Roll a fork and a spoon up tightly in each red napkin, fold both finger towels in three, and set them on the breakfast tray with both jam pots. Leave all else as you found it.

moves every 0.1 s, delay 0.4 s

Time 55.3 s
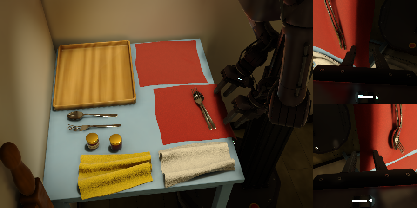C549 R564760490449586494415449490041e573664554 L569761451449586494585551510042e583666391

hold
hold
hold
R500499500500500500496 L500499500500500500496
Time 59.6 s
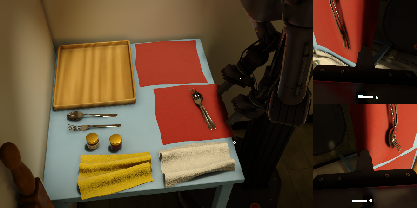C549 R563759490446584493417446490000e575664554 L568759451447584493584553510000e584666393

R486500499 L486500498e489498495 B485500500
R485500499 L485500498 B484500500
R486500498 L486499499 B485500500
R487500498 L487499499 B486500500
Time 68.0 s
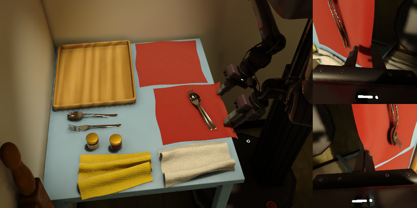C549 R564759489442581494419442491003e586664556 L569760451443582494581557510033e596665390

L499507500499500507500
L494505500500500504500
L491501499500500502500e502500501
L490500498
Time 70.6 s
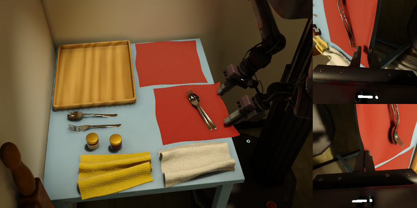C549 R564759489442581494419442491003e586664556 L566758450430571492570571508011e601667397

L500499500
L500500500
hold
hold
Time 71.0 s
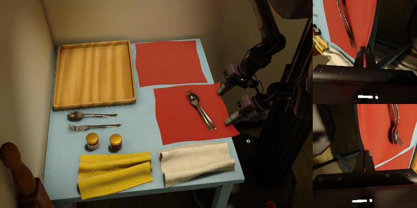C549 R564759489442581494419442491003e586664556 L566758451430571492570571508002e601667397

R501498501500499498500 L500497500500500498504
R500494500500499497500 L499494500501500495500
R497490500501500495500 L497491499501500493500
R496488499501500494500 L497489499501500491500
R495487499501500493500e488493512 L496489499501500489500
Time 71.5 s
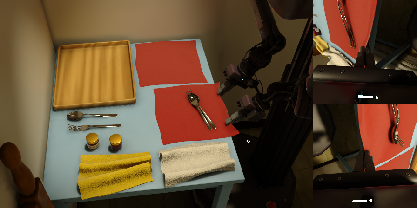C549 R564759489442581494419442491003e586664556 L566758451430571492570571508002e601667397

R495487499501500492500 L495489499501500488500
R493488499501500491500 L494490499502500488500
R492489499501500490500 L493490500502500487500
R490490498501500489500 L491491500502500487500
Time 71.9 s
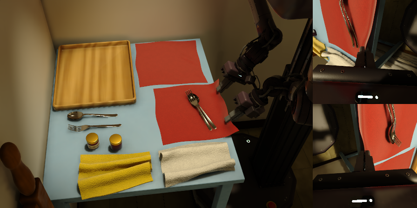C549 R563754489449586494415449490002e584662560 L565754450439579493578561509002e598665391

R489490498501500489500 L491492499502500487500
R489492499501500489500 L491494499502500486500
R489494499501500488500 L491496500502500486500
R489495498501500488500 L491498499502500486500
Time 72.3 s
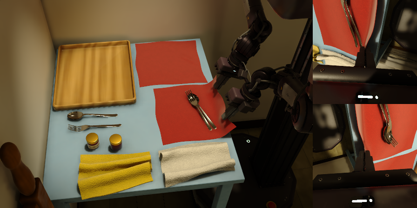C549 R559749489462592496408462489002e580659566 L562750450455589495589545510002e595661381

R489496498501500489500 L490498499502500486500
R488497499501500489500 L489499498501500486500
R488498500502499489500 L490499498501501487500
R490499500502500491500 L491499498501500489500
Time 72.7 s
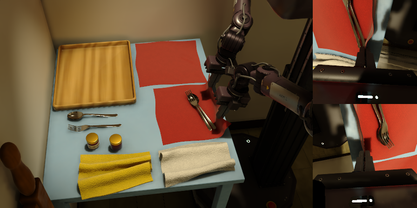C549 R553746488479598498403479489002e585657570 L557748450474597497596526512002e601658376

R493500500501500493500 L493500498501500492500
R497500500 L497500499501500496500
R499499500500500499500
hold
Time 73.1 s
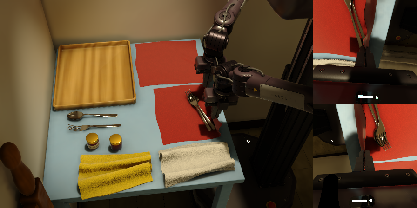C549 R548745488495600500401495488002e598661560 L553747449494600499599506511002e614662387

hold
hold
hold
hold
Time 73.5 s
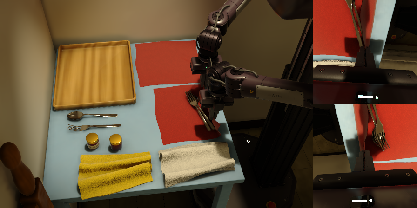C549 R546745488500600500401500488002e602664553 L551747449500600500599500512002e617664395

hold
hold
Le495501498
Le490501494
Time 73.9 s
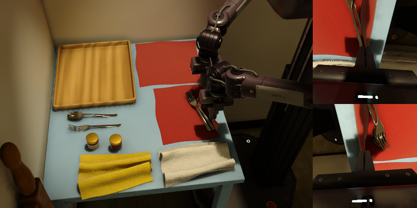C549 R547745488500600500401500488002e602664553 L551747449500600500599500512002e617664395

Le488500493
Le488500494
Re496500501
Re491500504
Re489501504
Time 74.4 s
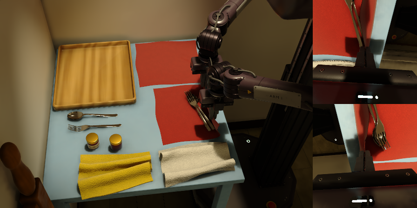C549 R547745488500600500401500488002e602664553 L551747449499600500599501512002e615664393

Re489501504
R498500500500500498500 L498500500500500498500
R495500499501500496500 L496500500500500496500
R493500498501500493500 L494501499500500493500
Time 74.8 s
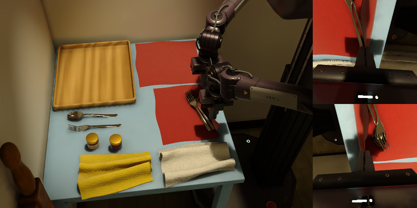C549 R547745487500600500401500488002e600664554 L551747449500600500599500512002e612664391

R490500499501500491500 L492501498501500491500
R488501499501500490500 L491502499501500489500
R487502499502500489500 L491503499501500489500
R487502499502500489500 L491504499501500489500
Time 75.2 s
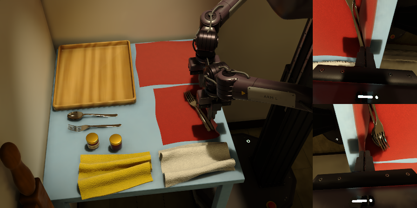C549 R545745487504600501401504488002e598665551 L550747449504600500599496512002e612665395

R488502498502500489500 L492504499501500489500
R490503498502500489500 L492504499501500489500
R490504499501500489500 L493505499501500488500
R490506499501500489500 L493506500501500488500
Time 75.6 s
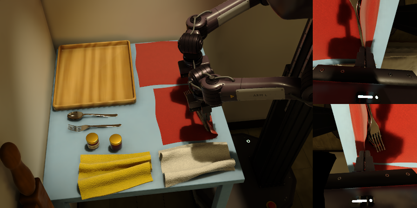C549 R539746487520598502403520489002e599669533 L546749448520598502597480512002e609669412

R491508499502500488500 L493506500501500489500
R491509499502500489500 L494507499501500489500
R492510499501500490500 L494508499501500490500e461493499
R494509499501500491500e461492496 L495507500501500491500
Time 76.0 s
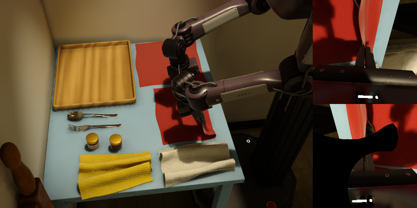C549 R534748486537593504408537489002e589669519 L542751448538593505592462511002e599669424

R496507499501500493500 L497505499501500493500
R497504500500500496500 L499503500501500496500
L501501500
R502501501500500500500
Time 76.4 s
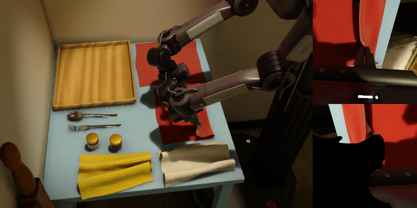C549 R530753486552585506415553490002e574667514 L539755447552585506585447510002e584667426

hold
hold
hold
hold
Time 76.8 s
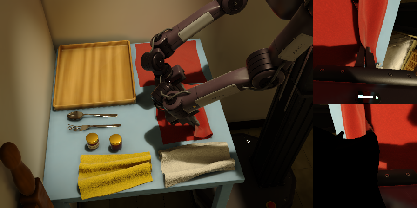C549 R529754485557582507419557490002e565665513 L538756447557582507581443509002e576665425

hold
hold
hold
hold
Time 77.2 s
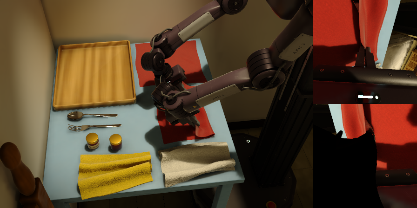C549 R529754485557582507419557490002e565665513 L538756447557582507582443509002e576665425

hold
R504497501500500504500 L503496500499500503500
R507492501499500507500 L505493500499500507500
R511488502499500511500 L509490501499500511500
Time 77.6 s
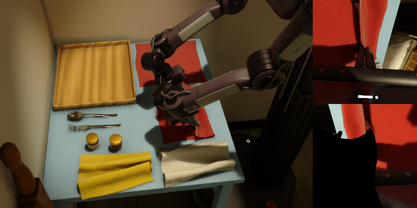C549 R529754485557582507419557490002e565665513 L538756447557582507582443509002e576665425

R513486502499501514500 L511488501498500513500
R515487502498500515500 L512489501498500515500
R515490503498500515500 L511491501498500515500
R515494503499500515500 L511493501498500515500
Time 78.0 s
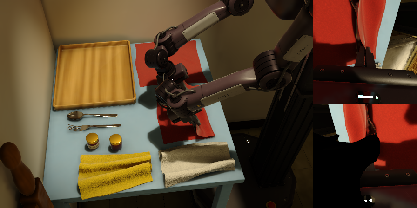C549 R530752486551586506415551490002e571666514 L539754447551586506585449510002e582667426

R516496502498500515500 L512495501498500516500
R518496502498500516500 L513496502499500516500
R519496501498500516500 L514496503499500515500
R519497500497500516500 L515497503499500515500
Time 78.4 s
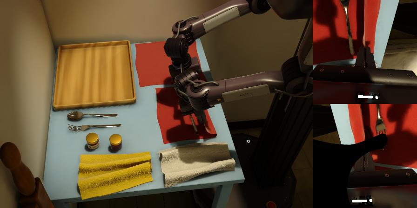C549 R536747487533594504406533489002e590669520 L543750448533594503594467511002e600669422

R518499500497500515500 L514498503499500516500
R517501501497499515500e468478555 L514500502499501515500
R515503502497499515500e463478542 L514503501499501514500
R515505502498500514500e462482526 L513504501499500514500e472484471
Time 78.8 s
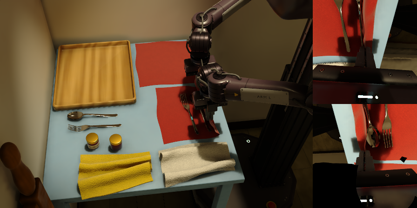C549 R543745487509600502401509489002e597667544 L549748449509600500599491512002e610667402

R514506502498501514500e464489511 L513505501499500514500e474489484
R515507503498500514500e467495498 L515506501498500514500e473496496
R515509504499500515500 L515507500498499515500e470501507
R514510503499500516500 L514508501498499516500e471507518
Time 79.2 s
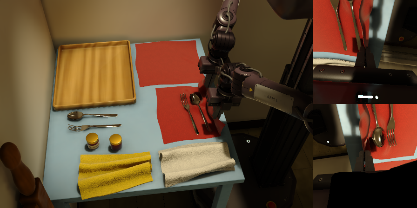C549 R551746487484599498402484488002e585658568 L555748450484599498598516511002e602659378

R514510503499500516500 L513509500498500517500
R514511503498500516500 L513510500498500516500
R513513502498501516500 L512510501498500515500e507517534
R512512501499501513500e523515475 L511509502498500514500e519516530
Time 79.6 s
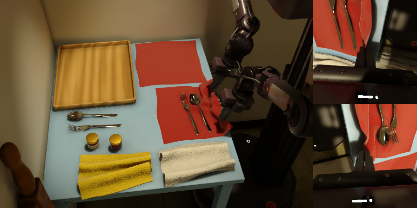C549 R557750488463593495408463489002e570656568 L561751450464593496592537511002e590657376

R510509500499500510500e525511483 L510508501498499511500e520512524
R507506501499500507500e518506490 L506505501499499507500e514507515
hold
hold
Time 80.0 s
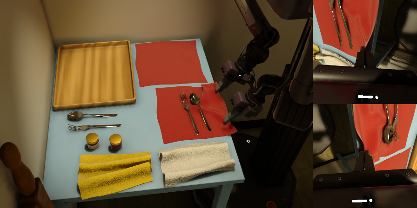C549 R562755489442581493419442491002e569662555 L566756451443582494581557509002e586663388

L500500500500500500500
hold
hold
hold
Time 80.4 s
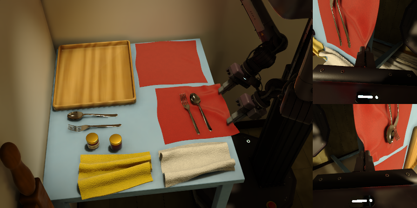C549 R564757490436576492424435491002e576665550 L568758451436576492576564509002e592666395

L501500500
hold
R501500500
hold
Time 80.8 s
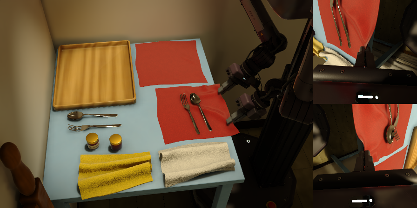C549 R564757490436577492424436491002e576665550 L568758451436577492576564509002e592666395

hold
R501499500
L501500500500500500524
hold
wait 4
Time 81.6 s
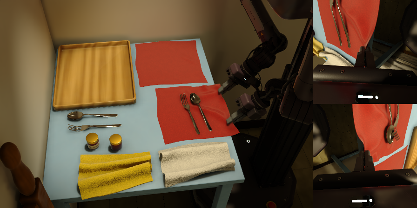C549 R564757490436577492424436491002e576665550 L568758451436577492576564509002e592666395

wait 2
L503494500500500497500e503498492
L506489501501500493500e505495484
L504487501502500489500e499492478
L498487502502499487500
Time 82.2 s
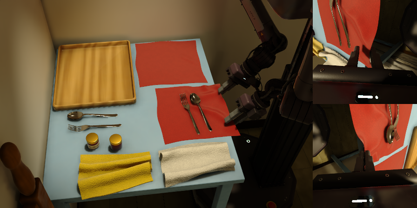C549 R564757490436577492424436491002e576665550 L568758451436577492576564509026e592666395

L488488505502498485500
L480489509503498485500
L474490512503498485500
L472492513503497485500
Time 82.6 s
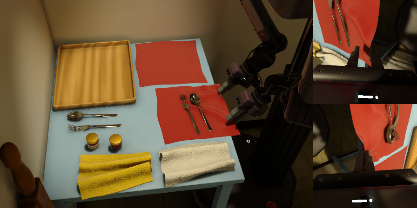C549 R564757490436577492424436491002e576665550 L569754451444583494582556510026e592664389

L472494514503496485500e525506508
L475496515503496485500e526512524
L478500517503496486500
L482504519503496486500
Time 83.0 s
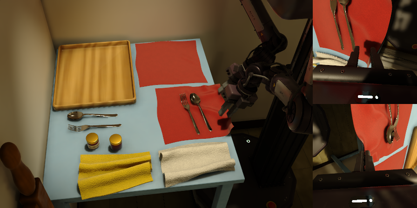C549 R564757490436577492424436491002e576665550 L563750454462592495591539514026e593660380

L486506517502497488500
L491505514501498491500
L495503509
L499500503501499499500
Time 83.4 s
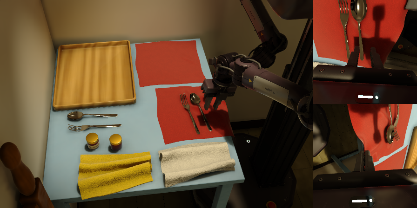C549 R564757490436577492424436491002e576665550 L549748461486599498597514522026e604665391

hold
hold
L498503499500498501497
L496507499500496500500
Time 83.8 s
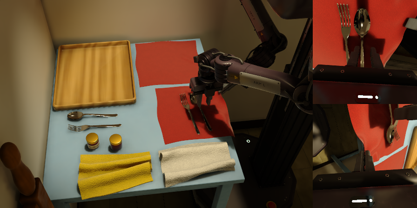C549 R564757490436577492424436491002e576665550 L545750468500600499597500525026e605669406

L497511500500496500500
L498512500500496500500
L499512499
L500510499
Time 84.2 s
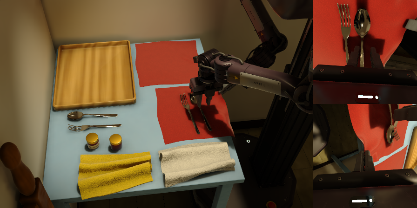C549 R564757490436577492424436491002e576665550 L545751467500600500596500527026e605669406

L501507500
L500504500
hold
L501500500
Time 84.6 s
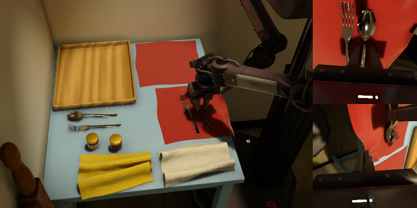C549 R564757490436577492424436491002e576665550 L543756467500600500595500532023e603669408

hold
hold
L501499500500500501496
hold
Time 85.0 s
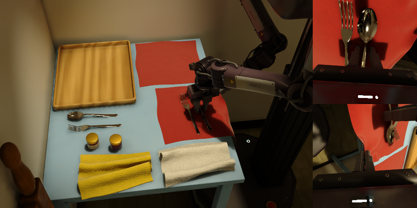C549 R564757490436577492424436491002e576665550 L543758467500600500595500532023e602669409

hold
hold
L501500500500500500496
hold
L501500500500500500496
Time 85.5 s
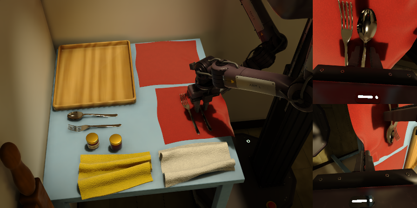C549 R564757490436577492424436491002e576665550 L543758467499600500595500532023e602669408

hold
L501499499500500500497
hold
L501500500500500500497
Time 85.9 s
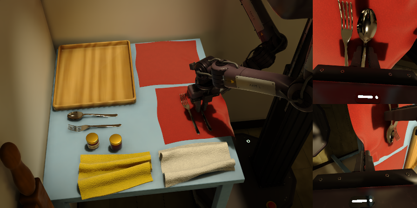C549 R564757490436577492424436491002e576665550 L543758467499600500595500532015e602669408

L501500500
hold
L501500500500500500506
hold
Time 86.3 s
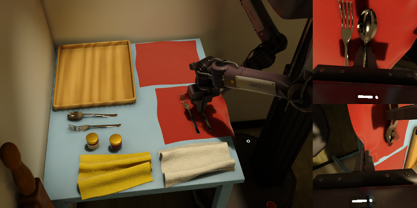C549 R564757490436577492424436491002e576665550 L543758467500600500595500532007e603669408

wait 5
L500494499
L500488499
L499486499
L497487499
L491492497
